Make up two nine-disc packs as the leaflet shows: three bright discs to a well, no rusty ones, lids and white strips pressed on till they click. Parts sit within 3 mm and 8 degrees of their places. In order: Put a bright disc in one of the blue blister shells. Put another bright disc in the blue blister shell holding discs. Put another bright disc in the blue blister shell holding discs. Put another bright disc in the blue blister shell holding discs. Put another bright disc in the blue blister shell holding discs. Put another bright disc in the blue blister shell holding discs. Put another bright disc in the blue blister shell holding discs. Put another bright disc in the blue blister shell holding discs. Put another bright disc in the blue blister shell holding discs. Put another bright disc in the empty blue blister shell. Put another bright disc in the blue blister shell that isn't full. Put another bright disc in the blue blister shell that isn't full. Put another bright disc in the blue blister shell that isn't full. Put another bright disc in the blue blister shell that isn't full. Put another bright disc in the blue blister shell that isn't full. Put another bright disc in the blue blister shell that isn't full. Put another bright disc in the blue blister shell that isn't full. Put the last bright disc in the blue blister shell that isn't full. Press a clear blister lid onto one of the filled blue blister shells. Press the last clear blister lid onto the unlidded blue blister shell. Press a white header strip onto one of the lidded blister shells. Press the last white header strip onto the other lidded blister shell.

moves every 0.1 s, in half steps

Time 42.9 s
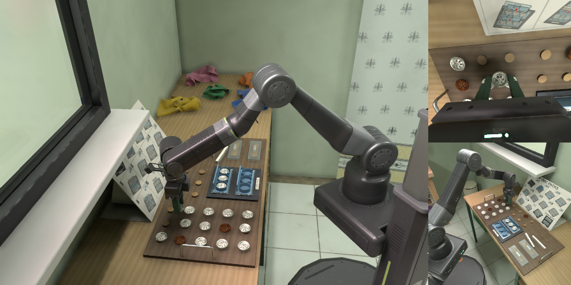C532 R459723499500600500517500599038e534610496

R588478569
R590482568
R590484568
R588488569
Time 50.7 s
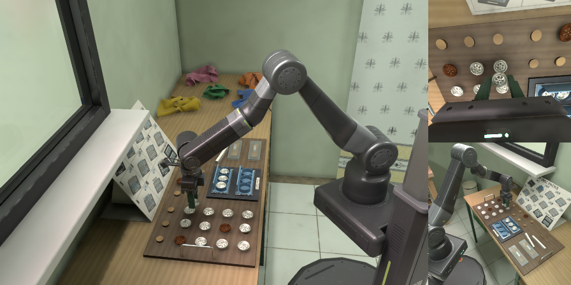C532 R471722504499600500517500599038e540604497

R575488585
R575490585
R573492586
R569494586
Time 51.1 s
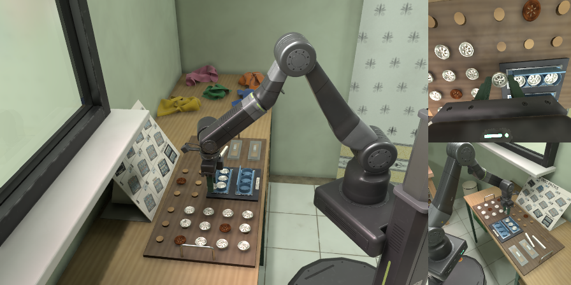C532 R486720523499600500517500599038e548595507

R560500585
R552506579
R533516572
R515522562
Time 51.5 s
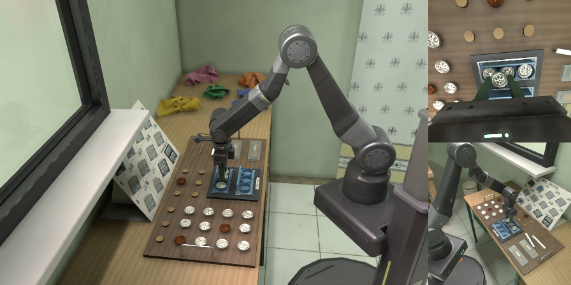C532 R495722539499600500517500599038e552593516

R503526541
R498522518
R499512506
R501504502
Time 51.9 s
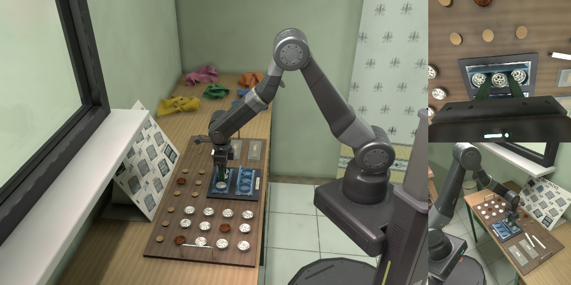C532 R495727543500600500517500599038e548596519

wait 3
R502498499
R501496497
hold
R502498499
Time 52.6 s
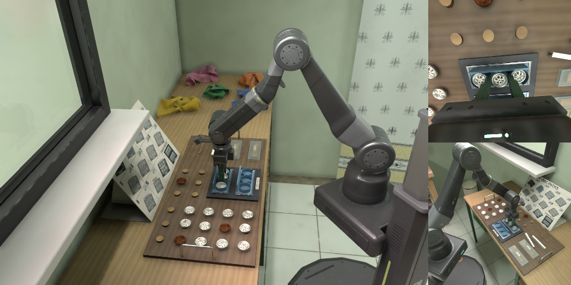C532 R495726543500600500517500599038e548596519

hold
hold
R502498499500500500514
hold
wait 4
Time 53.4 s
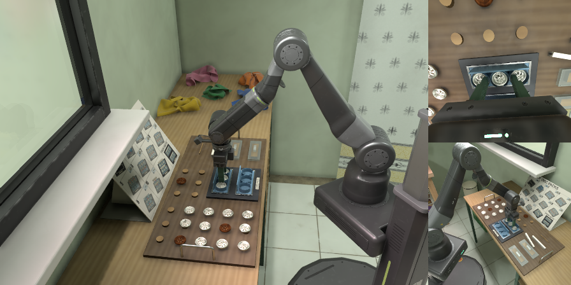C532 R495726543500600500517500599052e548596519

R499488496
R496470486
R482462466
R465468444
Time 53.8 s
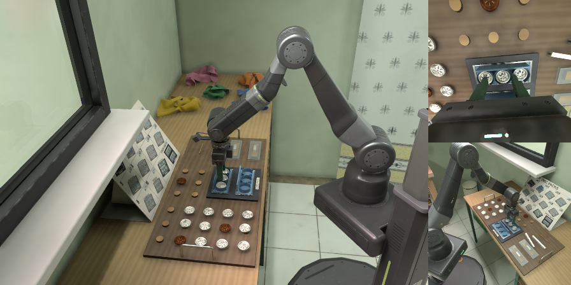C532 R493722539500600500517500599052e551594516

R450480428
R439492418
R433502412
R431510414
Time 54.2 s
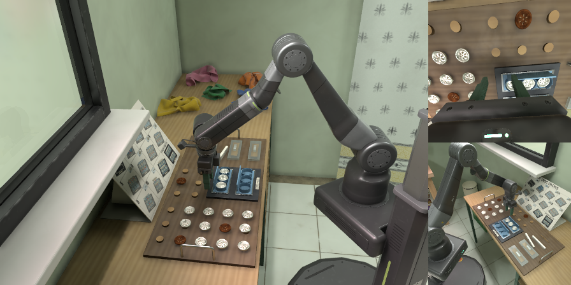C532 R480719522500600500517500599052e546597507

R434514419
R439518425
R452522441
R469526460
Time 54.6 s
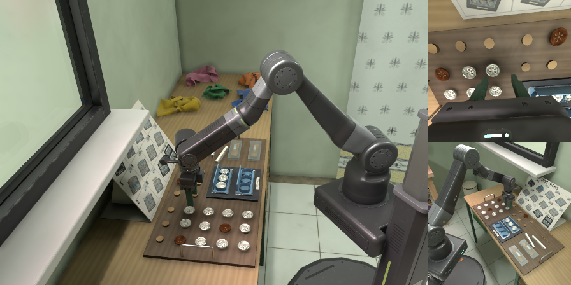C532 R466724506500600501517499599052e538606499

R484520479
hold
R500500500
hold
hold
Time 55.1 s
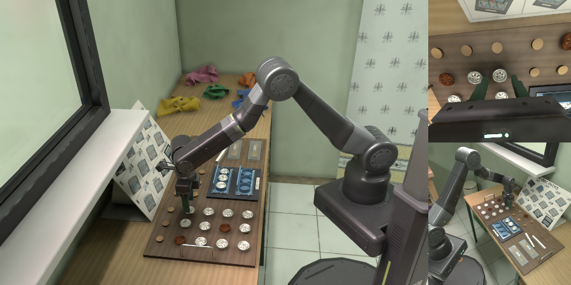C532 R464726503500600500517500599052e536608497

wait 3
R504500502
hold
R501498502
hold
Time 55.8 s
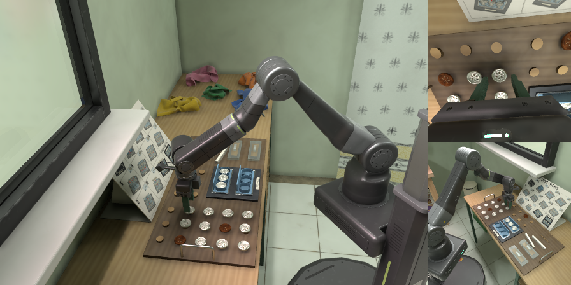C532 R464727504500600500517500599052e536608498

R503500501
R503514501
R502528499
R500528500
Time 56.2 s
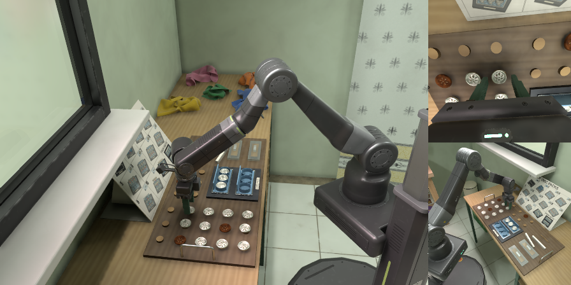C532 R464730504500600500517500599052e534610497

R501518502
R503506501
hold
hold
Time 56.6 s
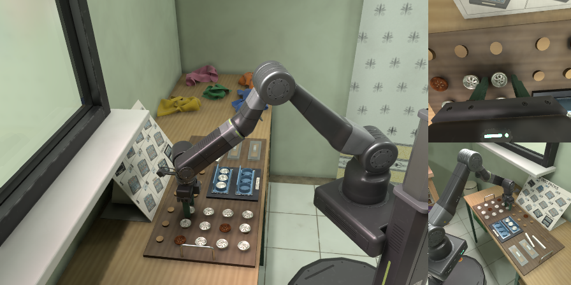C532 R464732504500600500517500599052e533611497

R501498502500500500483
hold
hold
R502500499
R503496501
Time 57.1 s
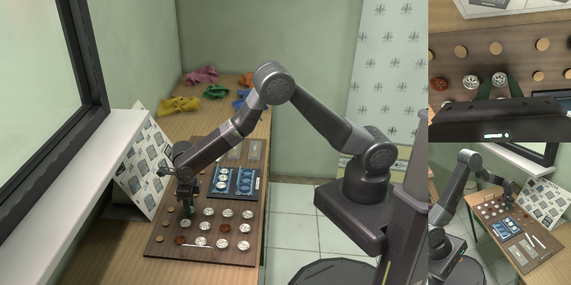C532 R464732504500600500517500599037e533611497

R509476511
R522456526
R544452552
R561462575
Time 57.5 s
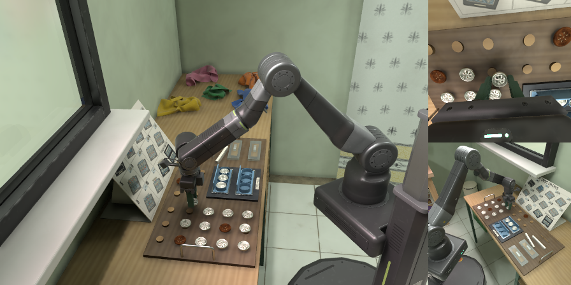C532 R469725510500600500517500599037e538605501

R569468586
R570472588
R572482587
R572492587
